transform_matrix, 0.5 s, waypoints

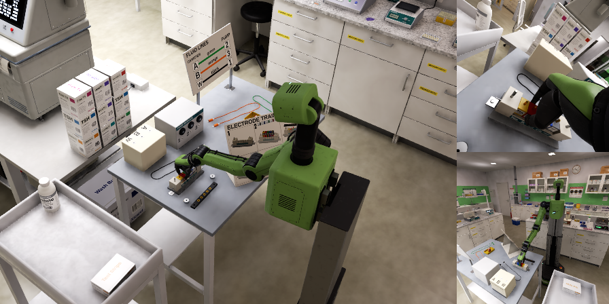R 659 -273 938, 5 -3 -100, 97 -23 5, 14, tips 15 26 124, 15 66 126, 7 44 68, -10 41 61. Base. Camera -229 1077 2586, 32 -66 -68, -88 -46 3
matrix: 0.227 0.973 0.047 0.659 0.974 -0.226 -0.026 -0.273 -0.015 0.051 -0.999 0.938; gripper: 0.014; thumb: 0.015 0.026 0.124; index: 0.015 0.066 0.126; middle: 0.007 0.044 0.068; ring: -0.010 0.041 0.061
base: 0.000 0.000 0.000

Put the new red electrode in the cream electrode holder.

matrix: 0.228 0.973 0.045 0.658 0.974 -0.227 -0.027 -0.273 -0.016 0.050 -0.999 0.959; gripper: 0.028; thumb: 0.014 0.014 0.124; index: 0.015 0.078 0.126; middle: 0.007 0.044 0.070; ring: -0.010 0.041 0.063
